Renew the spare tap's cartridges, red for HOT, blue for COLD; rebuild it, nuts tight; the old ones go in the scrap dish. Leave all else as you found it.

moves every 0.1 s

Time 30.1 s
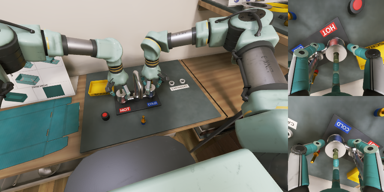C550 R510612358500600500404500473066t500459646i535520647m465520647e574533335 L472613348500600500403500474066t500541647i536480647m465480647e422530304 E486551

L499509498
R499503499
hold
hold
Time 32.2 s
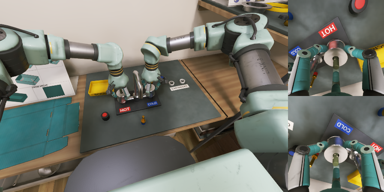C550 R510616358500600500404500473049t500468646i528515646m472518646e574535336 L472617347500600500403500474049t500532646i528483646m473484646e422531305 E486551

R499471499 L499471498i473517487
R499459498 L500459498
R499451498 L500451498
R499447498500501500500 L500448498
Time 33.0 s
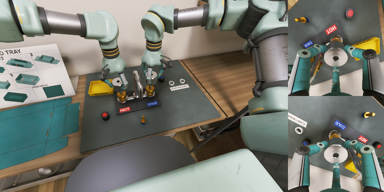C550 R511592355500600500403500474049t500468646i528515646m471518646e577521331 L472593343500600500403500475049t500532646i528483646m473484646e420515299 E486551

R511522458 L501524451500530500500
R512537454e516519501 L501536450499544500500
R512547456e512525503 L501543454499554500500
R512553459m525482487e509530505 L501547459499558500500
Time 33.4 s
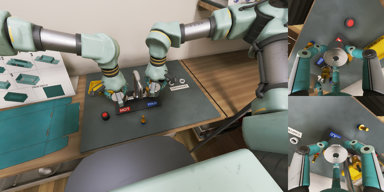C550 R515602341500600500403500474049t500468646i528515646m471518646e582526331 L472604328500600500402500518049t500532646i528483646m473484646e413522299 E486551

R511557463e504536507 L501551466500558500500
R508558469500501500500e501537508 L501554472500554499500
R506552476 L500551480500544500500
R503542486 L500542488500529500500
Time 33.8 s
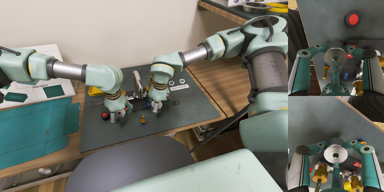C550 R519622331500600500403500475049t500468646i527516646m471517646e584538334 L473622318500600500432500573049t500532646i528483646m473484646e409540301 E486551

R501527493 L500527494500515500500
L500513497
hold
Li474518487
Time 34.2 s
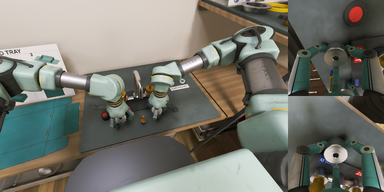C550 R519629329500600500403500475049t500468646i527516646m471517646e583543334 L473629317500600500442500582049t500532646i528483646m473484646e409547302 E486551

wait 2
R499499499t500511496i486493495m514490495 L499499499t500489497i486509495m514508495
Rt500499500i499500500m501500500 Lt500499500i499500500m500501500
Rt500499500i501501500m499501500 Lt500501500i501499500m499499500
Rt500498500i502501500m498501500 Lt500502500i502499500m498499500
Rt500497500i503502500m497501500 Lt500503500i503499500m497498500
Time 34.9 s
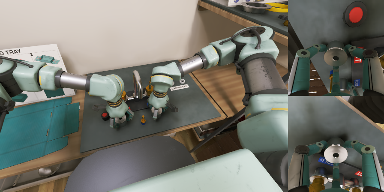C550 R519629329500600500403500475054t500465646i530517646m469518647e583543334 L473629317500600500442500582054t500535647i531482647m470483647e408547302 E486551

Rt500495500i505503500m496502500 Lt500505500i504498500m495497500
hold
Rm499501500 Li502499500
hold
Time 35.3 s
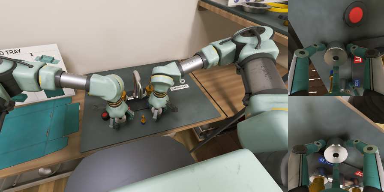C550 R519629329500600500403500475064t500460646i534520646m466520647e583543334 L473629317500600500442500581063t500540647i534480647m466480647e408547302 E486551

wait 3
R500494498 L500494499501502500500
R500486498 L500485499501504500500
R500474499 L500473500500513500500
R499463500 L500461502500527500500
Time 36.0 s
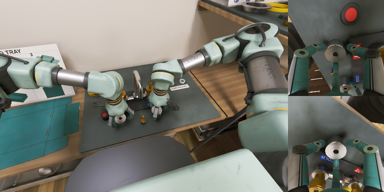C550 R519624329500600500403500475064t500460646i534520646m466520647e584540334 L473624317500600500449500586063t500540647i534480647m466480647e408545301 E486551

R497453506 L500455508500542500500
R494448515e501465493 L499455517500552500500
R491448527 L498460526500556500500
R488454538 L498464534500558500500
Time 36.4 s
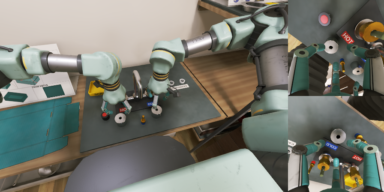C550 R517607335500600500403500475064t500460646i534520646m466520647e584529332 L473609324500600500505500600063t500540647i534480647m466480647e407539301 E486551

R485463547 L497468541500554500500
R484474552 L498471549500547500500
R485485550500505500500 L497478551500534500500
R487498542500513500500 L498487548500520500500
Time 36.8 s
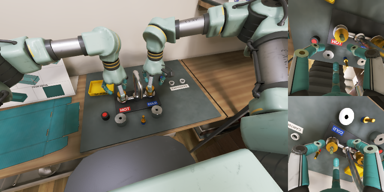C550 R513599350500600500403500476064t500460646i534520646m466520647e579524332 L472601338500600500551500586063t500540647i534480647m466480647e411540303 E486551

R491510528500521500500 L498501535
R495520514501525500500 L499514521
R498527504501526500500 L500524508
R499530500501525500500 L500530501
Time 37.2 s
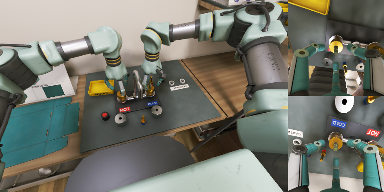C550 R510605358500600500400500502064t500460646i534520646m466520647e575529334 L472604347500600499557501582063t500540647i534480647m466480647e415544305 E486551

R500530498500520500500 L499531499
R499527499501512500500 L499529498
R500519499 L499522499
R499510499
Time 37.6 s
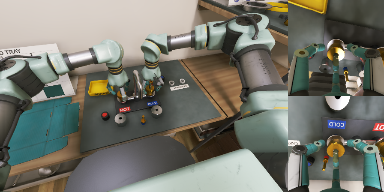C550 R510615358500600500402500520064t500460646i534520646m466520647e574536336 L472615347500600500557500582063t500540647i534480647m466480647e415552305 E486551

R500503498500500500500
L500500498
hold
hold
Rt500504500i497498500m503498500 Lt500496500i496502500m504502500
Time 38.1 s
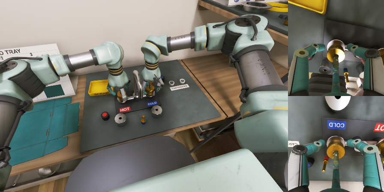C550 R510616358500600500402500520064t500460646i534520646m466520647e574536336 L472616347500600500557500582063t500540647i534480647m466480647e415553305 E486551

Rt500505500i496498500m504497500 Lt500495500i496503500m504503500
Rt500505500m504497500 Lt500495500i496503500m504503500
Rt500505500i496498500m504497500 Lt500495500i496503500m504503500
Rt500505500i496498500m504498500 Lt500495500i496502500m504502500
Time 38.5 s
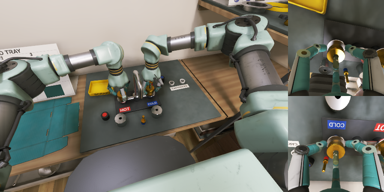C550 R510616358500600500402500520053t500466646i530518646m470517647e574536336 L472616347500600500557500582052t500534647i530483647m470483647e415553305 E486551

Rt500505500m504498500 Lt500495500i496502500m504502500
Rt500505500i496498500m504498500 Lt500495500i496502500m504502500
Rt500502500i496498500m504498500 Lt500495500i496502500m504502500
Rt500499500m504498500 Lt500495500i496502500m504502500
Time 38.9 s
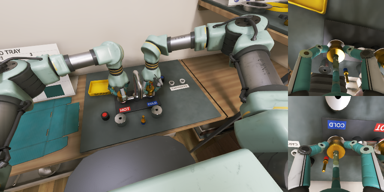C550 R510616358500600500402500520044t500471647i526515646m474515647e574536336 L472616347500600500557500582043t500528647i526485647m474485647e415553305 E486551

Ri496498500m499500500 Lt500496498i494503498m506503498
Rt500507498i494496498m507496497 Lt500486494i482511492m518511492
Rt500518493i481489491m520488490 Lt500476489i471517483m529517483
Rt500527488i471483482m531482482 Lt500473487i468519480m532519480
Rt500527487i469482480m532481480 Lt500474487m532518480
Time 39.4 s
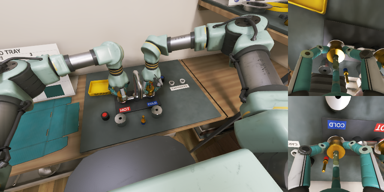C550 R510616358500600500402500520039t500472646i524513646m476514646e574536336 L472616347500600500557500582038t500526646i523486646m476486646e415553305 E486551

R499498498500497500500i469483481 L499498498500496500500
R499498498500478500500 L499498498500477500500
R499498498500456500500e495493500 L499497498500456500500
R499497498500439500500 L499497498500439500500
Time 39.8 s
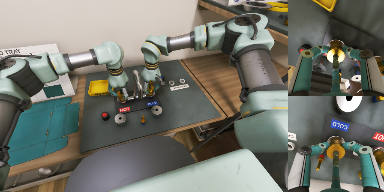C550 R510616358500600500400500499039t500473646i523514645m476513646e574536336 L472616347500600500538500592038t500526646i524487646m477486646e415551305 E486551

R499497499501432501500 L499497498501432500500
R499497499501430501500 L499497498501430500500
R499497499500430501500 L499497498500430500500
R499498498500430500500i471482482m532483481 L500497498500430500500
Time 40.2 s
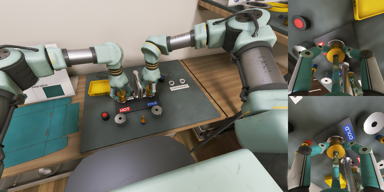C550 R510616358500600500438500422039t500473646i523514645m476513646e573533335 L471616347500600500452500588038t500526646i524487646m477486646e416544305 E486551

R498498498500430500500 L500497498500430500500
R498497498501430501500 L500497498500430500500
R499497498501429501500 L500497498500430500500i468517480m530519481e511476500
R499497498500429501500 L500497498501430500500
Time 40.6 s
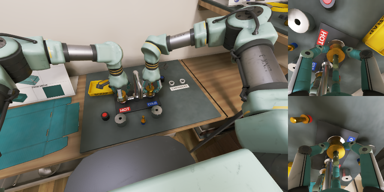C550 R511616358500600500504500400039t500473646i523514645m476514646e572531335 L471616347500600500406500535038t500526646i524487646m477486646e419537305 E486551

R498498498500430500500 L500497499501430500500
R498498498500430500500e492493500 L500497499501430500500
R498497498500430501500 L500497499500430500500
R499497498500430501500 L500497499500430500500
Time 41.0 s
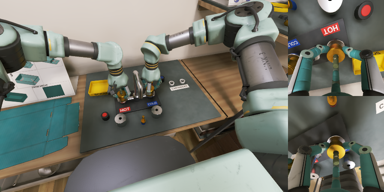C550 R510616358500600500582500443039t500473646i523514645m476514646e571529335 L472616347499600500415499447038t500526646i524487646m477486646e423528304 E486551

R499498498500434501500 L500497499500434500500e511489500
R499498498500452500500 L500497499501453500500
R499498498500474500500 L499497499501474500500
hold
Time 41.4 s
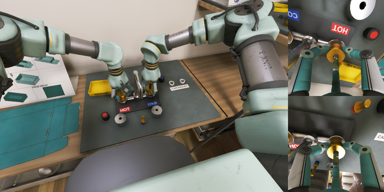C550 R510616358500600500600499491039t500473646i523514645m476514646e570528335 L472616347500600500453500412038t500526646i524487646m477486646e426524304 E486551

Ri470481481m533483480
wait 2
Rt500513495i484490493m518491493 Lt500487494i482509492m516511492
Rt500499500i499500500m500499500 Lt500501500i499500500m501500500
Rt500499500i501501500m499500500 Lt500501500i501499500m499499500
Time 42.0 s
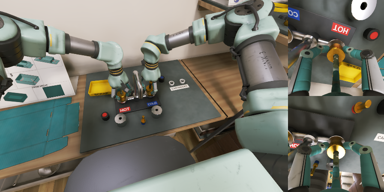C550 R510616358500600500600500491042t500471646i524515646m475515646e570528335 L472616347500600500454500411041t500529646i525487646m475486646e426524304 E486551

R499498498t500498500i502501500m498501500 L499498499t500502500i502498500m498498500
Rt500497500i502501500m498501500 Lt500502500i502498500m497498500
Rt500497500i502501500m498501500 Lt500504500i504497500m496498500
Lt500504500
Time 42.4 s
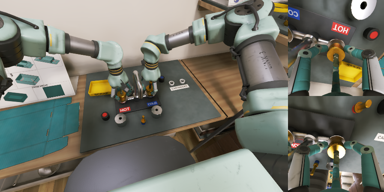C550 R510616358500600500600500491048t500468646i527516646m473516647e570528335 L471616348500600500453500411049t500532647i528484647m472484646e426524304 E486551

hold
Rt500499500i502501500m498501500
Rt500498500
R500499498500512500500 L500499498500512500500m499500500
R500499498500533500500i501500500 L500499498500534500500
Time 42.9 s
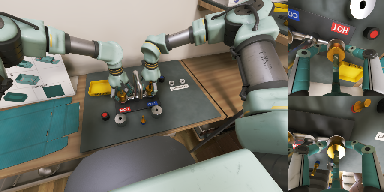C550 R510616358500600500599500489052t500466646i529517646m471517647e570528335 L472616347500600500451500413052t500534647i530483647m471483646e426524304 E486551

R500499498500554500500 L499499498500554500500
R500498499500565499500m499500500 L499499498500565500500
R500498499500569499500 L499499498500569500500
R500498499500569499500 L499499499500569500500
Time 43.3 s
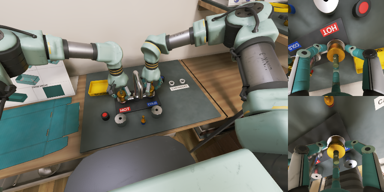C550 R510616358500600500571500430053t500466646i529517646m470517647e571529335 L472616347500600500407500462053t500534647i530483647m470483646e421532305 E486551

R500499499500570499500i501500500 L500499499500569500500e492525502
R500499498500570499500 L500499499500569500500
R500499499500570499500 L500498498500570500500
R500499498500569500500e500505501 L500498498500570500500
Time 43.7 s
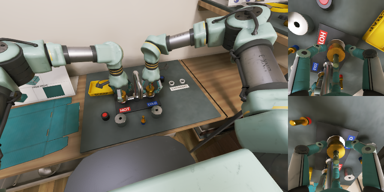C550 R510616358500600500488500401053t500466646i530517646m470517647e572532335 L472616347500600500414500550053t500534647i530483647m470483646e418540305 E486551

R500499498500569500500 L499499498500569500500
R500498499500569500500 L499499498500569500500
R499498499500570499500 L499499498500569500500
R500498499500570499500 L500499499500570500500
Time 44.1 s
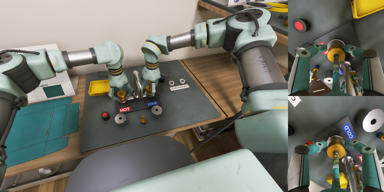C550 R511616358500600500420500440053t500466646i530517646m470517647e573533335 L472616347500600500477500597053t500534647i530483647m470483646e416548305 E486551

R500499499500570499500 L500499499500569500500
R500499498500569499500 L500499499500569500500
R500499498500557500500 L500499498500557500500
R500498498500536500500 L500499498500536500500
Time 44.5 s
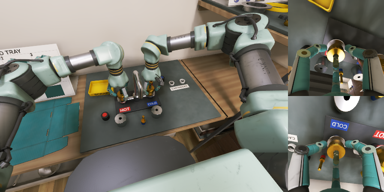C550 R511616358500600500401500510053t500466646i530517646m470517647e574535336 L472616347500600500549500587053t500534647i530483647m470483646e415555305 E486551

hold
hold
R499499499
hold
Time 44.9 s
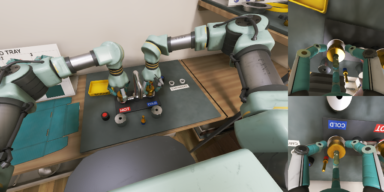C550 R511616358500600500402500518053t500466646i530517646m470517647e574536336 L472616347500600500555500583053t500534647i530483647m470483646e416556305 E486551

Rt500503500i497498500m504498500 Lt500496500i496502500m504502500
Rt500504500i496498500 Lt500495500
Rm505498500 Lt500495500i496502500m504502500
Rt500504500i496498500m504498500 Lt500495500i496502500m504502500
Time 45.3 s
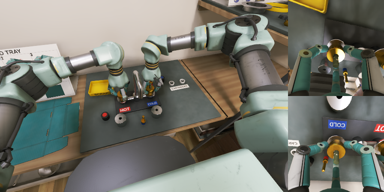C550 R511616358500600500402500518046t500469646i527516646m473515647e574536336 L472616347500600500555500583045t500530647i527485647m473485646e416556305 E486551

Rt500504500i496498500m504498500 Lt500500501i496502500m504502500
Ri501500501m500500499 Lt500501500i499500500m504502500
Rt500508497i489493496m512493495 Lt500493497i493504497m507504497
Rt500518492i476486488m525486487 Lt500482493i480512491m519511491
Rt500525488i467481480m533481480 Lt500474488i469518482m530517482
Lt500473487i468519480m532518480
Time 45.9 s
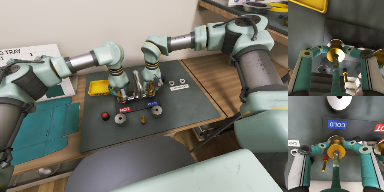C550 R511616358500600500402500518040t500473646i525514646m476513646e574536336 L472616347500600500555501584039t500527646i524486646m477487646e416556305 E486551

R500498498500497500500 L499498498501497500500
R500498498500478500500i468483481 L499497498501478500500
R500498498500456500500 L499497498500456500500
R499497498501439500500e494492500 L499497499500439500500i468517480
